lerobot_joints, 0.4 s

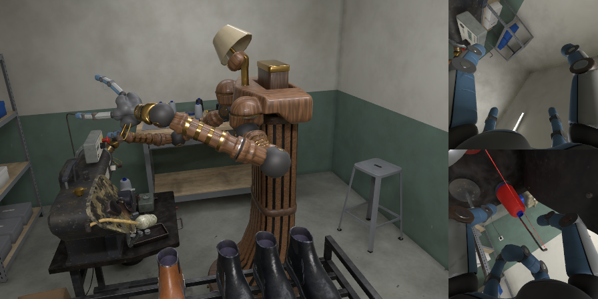R joints 41 57 -66 89 53 -61 2, 924 -159 995, 63 39 -67, 57 36 74, 39, tips 0 -85 179, 52 0 179, 0 -26 114, -52 0 179. L joints 95 93 -62 107 -30 35 50, 662 440 1524, 75 -66 0, 66 75 -4, 195, tips 0 110 179, 110 0 179, 0 -110 179, -110 0 179. Torso joints 325. Base. Camera 414 1767 1823, -13 -92 -36, -99 16 -4
{"right_j1.pos": 41.3, "right_j2.pos": 57.3, "right_j3.pos": -66.3, "right_j4.pos": 88.8, "right_j5.pos": 52.7, "right_j6.pos": -61.2, "right_j7.pos": 2.5, "right_grip.pos": 20, "right_thumb_x.pos": 0.0, "right_thumb_y.pos": -84.6, "right_thumb_z.pos": 179.0, "right_index_x.pos": 52.4, "right_index_y.pos": 0.0, "right_index_z.pos": 179.3, "right_middle_x.pos": 0.0, "right_middle_y.pos": -25.7, "right_middle_z.pos": 113.7, "right_ring_x.pos": -51.8, "right_ring_y.pos": 0.2, "right_ring_z.pos": 179.3, "left_j1.pos": 94.9, "left_j2.pos": 93.0, "left_j3.pos": -62.5, "left_j4.pos": 107.5, "left_j5.pos": -29.7, "left_j6.pos": 35.4, "left_j7.pos": 49.6, "left_grip.pos": 100, "left_thumb_x.pos": 0.0, "left_thumb_y.pos": 109.8, "left_thumb_z.pos": 178.8, "left_index_x.pos": 109.8, "left_index_y.pos": 0.0, "left_index_z.pos": 178.8, "left_middle_x.pos": 0.0, "left_middle_y.pos": -109.8, "left_middle_z.pos": 178.8, "left_ring_x.pos": -109.8, "left_ring_y.pos": 0.0, "left_ring_z.pos": 178.8, "t1.pos": 325.3, "forward.pos": 0.0, "left.pos": 0.0, "turn_left.pos": 0.0}

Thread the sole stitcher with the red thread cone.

{"right_j1.pos": 33.8, "right_j2.pos": 57.0, "right_j3.pos": -65.4, "right_j4.pos": 76.2, "right_j5.pos": 51.9, "right_j6.pos": -53.9, "right_j7.pos": -1.3, "right_grip.pos": 20, "right_thumb_x.pos": 0.0, "right_thumb_y.pos": -84.3, "right_thumb_z.pos": 178.7, "right_index_x.pos": 52.4, "right_index_y.pos": 0.0, "right_index_z.pos": 179.2, "right_middle_x.pos": 0.0, "right_middle_y.pos": -25.7, "right_middle_z.pos": 114.5, "right_ring_x.pos": -51.8, "right_ring_y.pos": 0.2, "right_ring_z.pos": 179.2, "left_j1.pos": 95.0, "left_j2.pos": 92.9, "left_j3.pos": -62.4, "left_j4.pos": 107.6, "left_j5.pos": -29.7, "left_j6.pos": 35.4, "left_j7.pos": 49.6, "left_grip.pos": 100, "left_thumb_x.pos": 0.0, "left_thumb_y.pos": 109.8, "left_thumb_z.pos": 178.8, "left_index_x.pos": 109.9, "left_index_y.pos": 0.0, "left_index_z.pos": 178.8, "left_middle_x.pos": 0.0, "left_middle_y.pos": -109.9, "left_middle_z.pos": 178.8, "left_ring_x.pos": -109.9, "left_ring_y.pos": 0.0, "left_ring_z.pos": 178.8, "t1.pos": 325.2, "forward.pos": 0.1, "left.pos": 0.0, "turn_left.pos": 0.0}
